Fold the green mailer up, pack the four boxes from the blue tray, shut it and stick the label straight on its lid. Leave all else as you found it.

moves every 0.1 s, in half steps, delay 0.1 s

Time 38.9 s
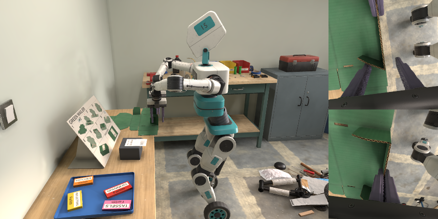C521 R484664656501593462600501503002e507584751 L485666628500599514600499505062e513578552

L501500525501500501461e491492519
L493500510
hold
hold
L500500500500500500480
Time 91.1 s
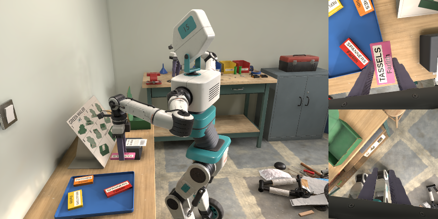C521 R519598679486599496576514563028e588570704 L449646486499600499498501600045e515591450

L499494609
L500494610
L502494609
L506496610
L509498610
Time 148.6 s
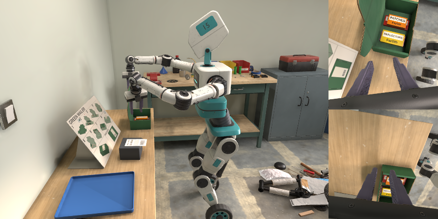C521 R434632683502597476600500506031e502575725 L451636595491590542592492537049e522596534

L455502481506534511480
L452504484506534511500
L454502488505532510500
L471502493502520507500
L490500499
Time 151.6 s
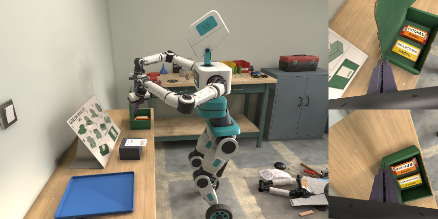C521 R442635671484597480583502445002e508568735 L447639602465586538577503564001e526600530

R511502491497536503500e511476499 L513502512501464501500
R512502492497536503500 L512502514500466503500
R512502489497536503500 L512504514500466503500
R512502489496536504500 L511504515502464504500
R512502489496536504500 L511504515502466504500
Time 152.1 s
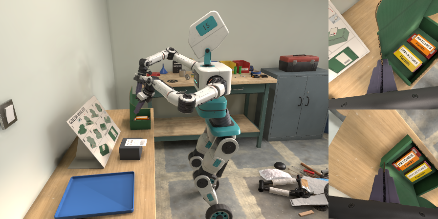C521 R445635669474595485559504420002e511562735 L450639606450583525550504587001e527599529

R512502489496534507500 L511504515503466505500
R512504489495534509500 L509506514502466507500
R512504489493534510500 L509506514503466508500
R512506489493534510500 L509508514505466510500
R514506488492534512500 L509510514505468512500
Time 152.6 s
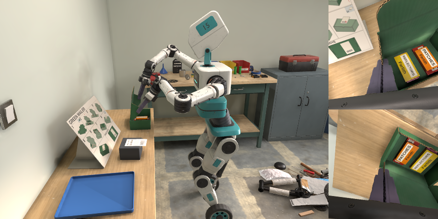C521 R448636666462592492530504405002e513557733 L453641610438578509518503598001e522600534

R512508489492532515500 L509510514504470514500e475508534
R514510491492530517500 L509512514505472518500
R517512493491526522500 L511514512505474521500
R518518498493516526500 L512520508503484527500
R518522500496508531500e491510498 L514524502499494531500
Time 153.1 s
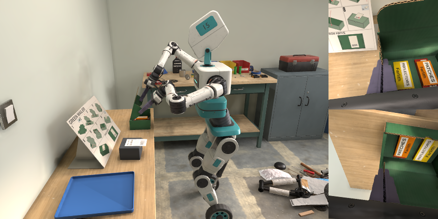C521 R452639663445583498503499400002e514551728 L456644613424564494491499600001e516605542

R520524502497502533500 L514524499497498533500
R519524503499498534500 L511524499496500534500
R516526503499498534500 L510526498495502533500e507534504
R513526501499498531500 L508524497493502532500e506530505
R508516500498498520500 L504514498497500519500
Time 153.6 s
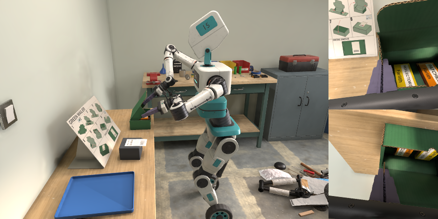C521 R457645664420560496504499400002e510556725 L459650613407536494493498600001e518615543

hold
hold
L499500499499500499500
hold
hold
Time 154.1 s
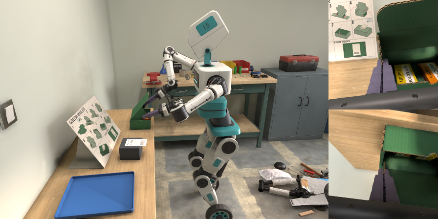C521 R457647664417556496504499400002e507559723 L459651613405531494494499600001e519618543

R500500500499500499512
hold
hold
hold
hold
hold
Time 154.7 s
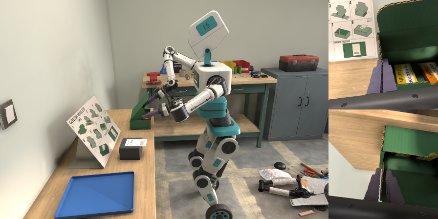C521 R457647664417556496504499400014e508559723 L459651613405531494494499600001e519618543

R504496498501500499500
R528484501502500486500e521466513
R550470507503500470503e543442530
R544468523507496466500
R526476537512492465505e548470570
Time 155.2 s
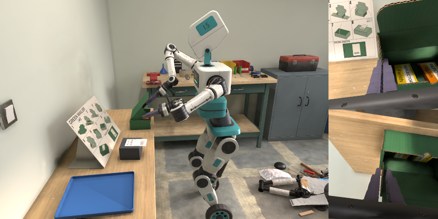C521 R463643665424565496504499400014e512553726 L459651613405531494494499600001e519618543

R511478545514488467500e539496576
R499476543514484470500e532508569
R492466530513476477500e530508554
R485456516513468485505
R482450508512466489500
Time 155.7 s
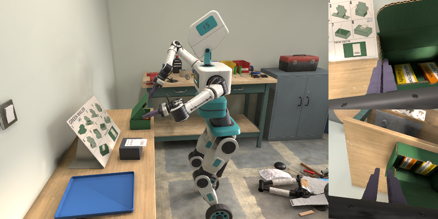C521 R466636675446584496519508402019e523550744 L459651613405531494493499600001e519618543

R481448507512466489500
R479448505511466488500
R480450504511464488505
R482454500512464489500
R483458492512466489506
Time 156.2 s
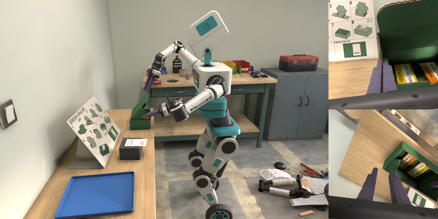C521 R461621676458590489551514415029e526551748 L459651613405531494493499600001e519618543

R482466481512466489500
R483472474512464489507
R484480464511466491500
R486484455511466491506
R486488450512466489500
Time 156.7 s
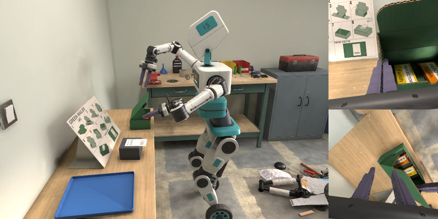C521 R456612671472595487577515438042e520551740 L459651613405531494493499600001e519618543

R487492445511466488507e468500428
R490498445509466490500
R492500447511466491505
R494508446511466491500
R500514446511466491503
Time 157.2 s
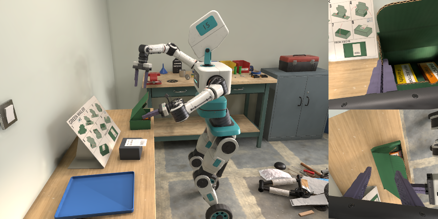C521 R453610656486599491594510468060e511552720 L459651613405531494493499600001e519618543

R504518447511466491500
R506524449509466490503
R507534453509470490500
R512540460508476494500
R521552476505486497500
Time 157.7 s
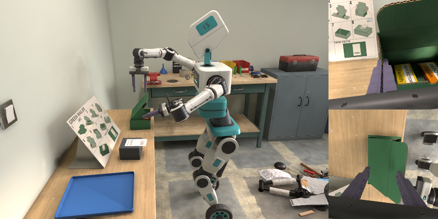C521 R455616642499600498600501500066e505559698 L459651613405531494493499600001e519618543

R529562491
R530564500
R524568500499502501497
R501566499498502496500
R482556500499500489491
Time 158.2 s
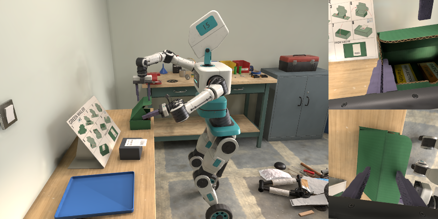C521 R461632639500600500600500506065e503564701 L459652613405530494493499600001e519618544

R472540499502500483500
R476528500503502479500
R482524500502502480491
R483522501
R489522501500500503500
